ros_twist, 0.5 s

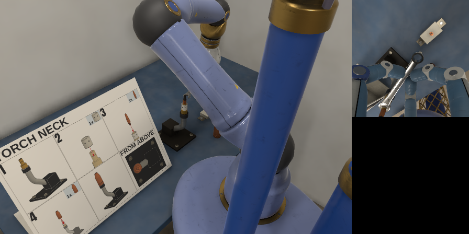R 473 -92 1023, 10 6 -99, -81 -57 -12, 6, tips 0 -17 133, 7 5 132, -7 4 132. Base. Camera -265 391 1619, 67 -36 -65, -46 -89 2

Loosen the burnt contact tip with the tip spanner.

twist: {linear: {x: -0.006, y: 0.006, z: 0.001}, angular: {x: 0.01, y: -0.02, z: 0.00}}
gripper: {position: 0.000}
thumb: {thumb_x: 0.000, thumb_y: 0.000, thumb_z: 0.000}
index: {index_x: 0.000, index_y: 0.000, index_z: 0.000}
middle: {middle_x: 0.000, middle_y: 0.000, middle_z: 0.000}
cmd_vel: {linear: {x: 0.000, y: 0.000}, angular: {z: 0.000}}
